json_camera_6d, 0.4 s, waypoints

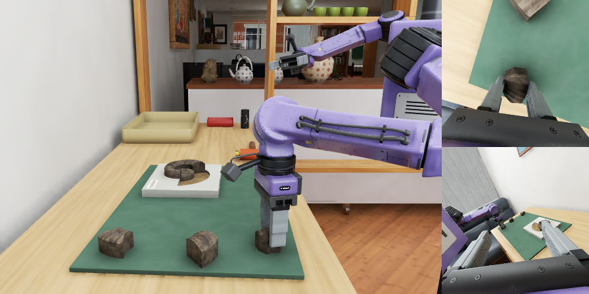R 222 -289 1268, -51 29 -81, -84 4 54, 94. L 96 160 682, 0 97 26, -20 -25 95, 42. Camera 371, 0 -97 -26
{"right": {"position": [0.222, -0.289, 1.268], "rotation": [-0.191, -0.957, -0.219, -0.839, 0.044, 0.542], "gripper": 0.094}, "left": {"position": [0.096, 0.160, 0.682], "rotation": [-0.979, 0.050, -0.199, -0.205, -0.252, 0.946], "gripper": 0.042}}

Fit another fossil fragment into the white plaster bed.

{"right": {"position": [0.222, -0.289, 1.268], "rotation": [-0.192, -0.957, -0.219, -0.839, 0.044, 0.542], "gripper": 0.094}, "left": {"position": [0.096, 0.142, 0.677], "rotation": [-0.979, 0.050, -0.199, -0.205, -0.252, 0.946], "gripper": 0.032}}
